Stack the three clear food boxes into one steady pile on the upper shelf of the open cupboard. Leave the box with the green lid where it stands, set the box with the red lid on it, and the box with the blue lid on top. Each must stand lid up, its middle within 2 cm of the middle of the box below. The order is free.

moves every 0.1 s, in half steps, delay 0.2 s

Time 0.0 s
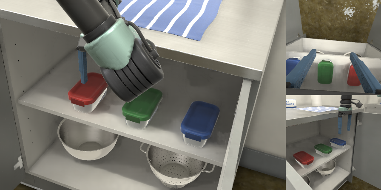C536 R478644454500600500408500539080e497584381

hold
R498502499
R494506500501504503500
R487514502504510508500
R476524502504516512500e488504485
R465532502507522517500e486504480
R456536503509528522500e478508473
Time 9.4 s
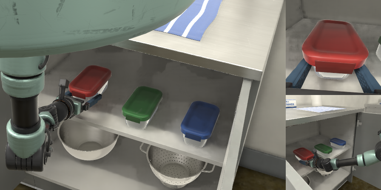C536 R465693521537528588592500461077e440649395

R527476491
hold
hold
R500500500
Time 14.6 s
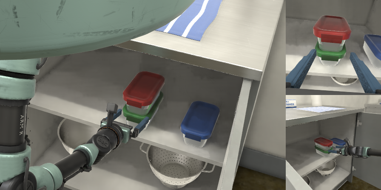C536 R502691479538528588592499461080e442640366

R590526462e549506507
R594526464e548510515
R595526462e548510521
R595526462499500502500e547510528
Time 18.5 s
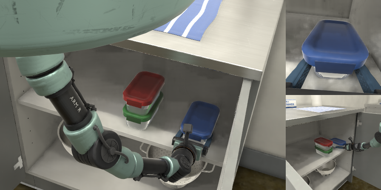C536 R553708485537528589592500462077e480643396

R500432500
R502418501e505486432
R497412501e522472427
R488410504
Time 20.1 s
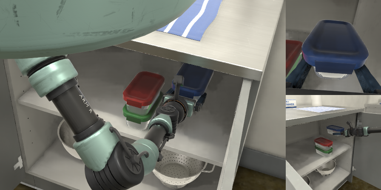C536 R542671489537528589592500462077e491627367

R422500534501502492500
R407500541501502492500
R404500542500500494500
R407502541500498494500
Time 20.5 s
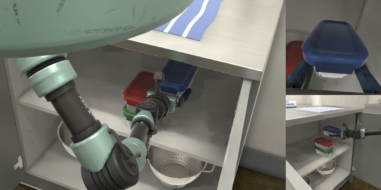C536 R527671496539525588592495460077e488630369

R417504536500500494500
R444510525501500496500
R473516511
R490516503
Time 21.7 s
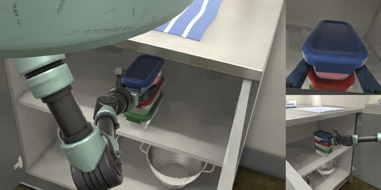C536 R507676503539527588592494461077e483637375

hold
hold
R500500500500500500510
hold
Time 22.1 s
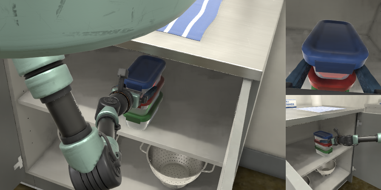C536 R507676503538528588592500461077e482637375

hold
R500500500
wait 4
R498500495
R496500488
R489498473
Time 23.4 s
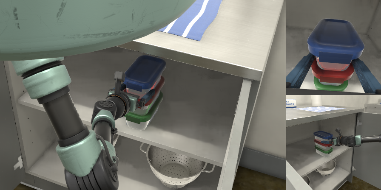C536 R503676495538528588592500461080e480633366

R467494426e472466437
R472494435e477464447
R478496448e479470458
R484498467
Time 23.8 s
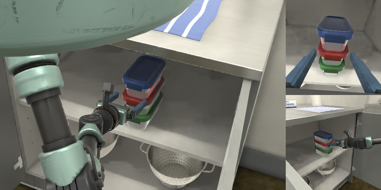C536 R496674479538528588592500461080e473626352

R493498483
hold
R500500500
hold
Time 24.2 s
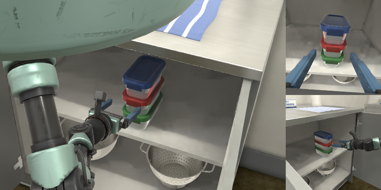C536 R494674472538528588592500461080e471623348

R500500500
hold
hold
hold
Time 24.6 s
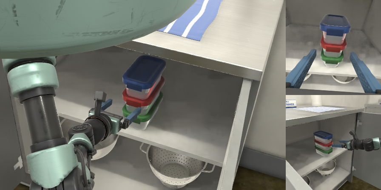C536 R494674473538528588592500461080e471623348

hold
hold
hold
hold
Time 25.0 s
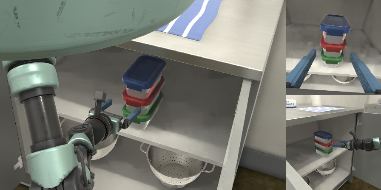C536 R494674473538528588592500461080e471623348

done
